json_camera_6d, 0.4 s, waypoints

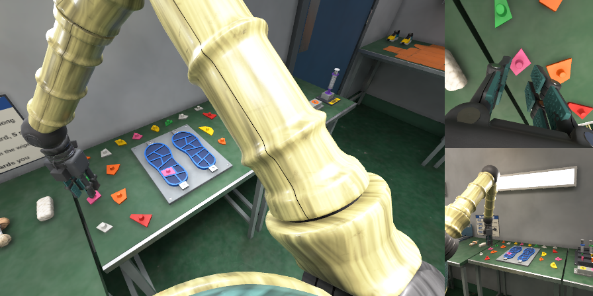R -429 127 680, 0 74 68, 100 1 -2, 34. Base. Camera 1481, 0 -73 -69
{"arm": {"position": [-0.429, 0.127, 0.680], "rotation": [0.022, -0.677, 0.736, 1.000, 0.014, -0.016], "gripper": 0.034}, "base": [0.000, 0.000, 0.000]}

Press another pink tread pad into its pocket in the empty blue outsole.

{"arm": {"position": [-0.429, 0.135, 0.694], "rotation": [0.022, -0.677, 0.736, 1.000, 0.014, -0.016], "gripper": 0.018}, "base": [0.000, 0.000, 0.000]}
